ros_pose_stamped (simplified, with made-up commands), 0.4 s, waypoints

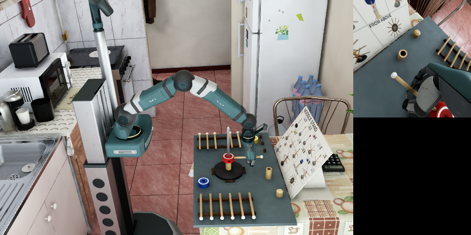R 656 15 92, -4 60 -80, 6 -80 -60, 10, tips 17 29 106, 18 65 108, 6 43 74. Base. Camera 531 -1474 1192, -13 86 -50, 99 11 -8
pose: {position: {x: 0.6559, y: 0.0151, z: 0.0922}, orientation: {x: -0.948, y: -0.032, z: 0.009, w: 0.317}}
gripper: {position: 0.0100}
thumb: {thumb_x: 0.0173, thumb_y: 0.0291, thumb_z: 0.1063}
index: {index_x: 0.0177, index_y: 0.0650, index_z: 0.1078}
middle: {middle_x: 0.0062, middle_y: 0.0432, middle_z: 0.0741}
base: {forward: 0.0000, left: 0.0000, turn_left: 0.000}

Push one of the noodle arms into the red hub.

pose: {position: {x: 0.6567, y: 0.0170, z: 0.0881}, orientation: {x: -0.947, y: -0.053, z: 0.016, w: 0.317}}
gripper: {position: 0.0101}
thumb: {thumb_x: 0.0177, thumb_y: 0.0288, thumb_z: 0.1067}
index: {index_x: 0.0179, index_y: 0.0656, index_z: 0.1076}
middle: {middle_x: 0.0061, middle_y: 0.0433, middle_z: 0.0743}
base: {forward: -0.0002, left: 0.0000, turn_left: 0.000}
